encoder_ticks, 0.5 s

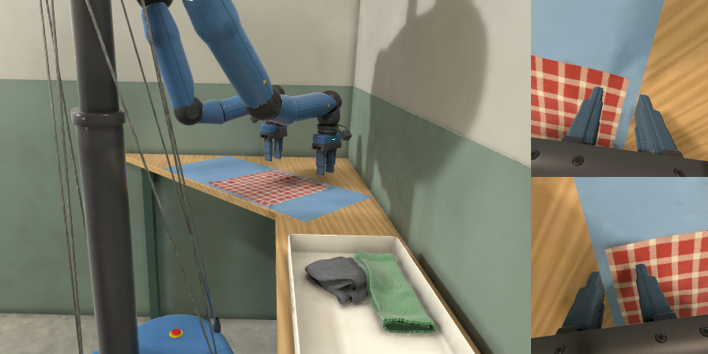R joints -24 32 60 0 -92 -85, 572 5 857, 0 0 -100, -94 -33 0, 38. L joints 3 9 94 0 -103 -73, 491 237 857, 0 0 -100, 94 34 0, 38. Torso joints 730. Base. Camera -202 -1193 1241, 40 87 -28, 91 -42 2
1773,2409,2735,2048,997,1077,38,2081,2152,3122,2047,871,1214,38,730,0,0,2048

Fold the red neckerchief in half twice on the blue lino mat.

1779,2444,2579,2048,1118,1065,38,2066,2159,3019,2047,968,1234,38,730,0,0,2048
